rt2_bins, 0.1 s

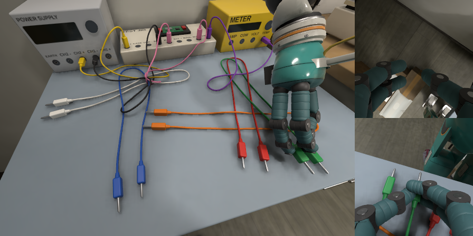R 231 -233 34, -74 8 -67, -18 93 31, 0, tips 0 -7 143, 12 -1 142, -12 13 146. L 449 424 239, 14 31 -94, 53 -82 -20, 18, tips 0 18 146, 12 -18 147, -12 -17 147. Base. Head -15 52. Camera 181 -19 235, 59 -15 -79, -25 -97 0

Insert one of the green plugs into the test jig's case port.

0 128 128 133 128 128 128 255 128 128 128 128 128 128 128 128 128 128 128 128 128 128 128 218 128 128 128 128 128 128 128 128 128 128 128 128 128 128
